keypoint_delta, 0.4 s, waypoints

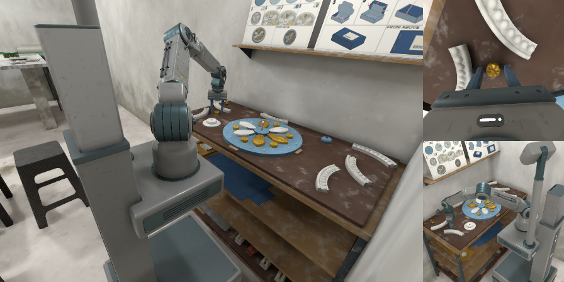R 42 425 1138, 0 100 0, 100 0 -7, 48. Base. Camera 458, 1 49 87, 100 -2 0

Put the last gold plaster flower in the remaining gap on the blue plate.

R499503499 B500500500
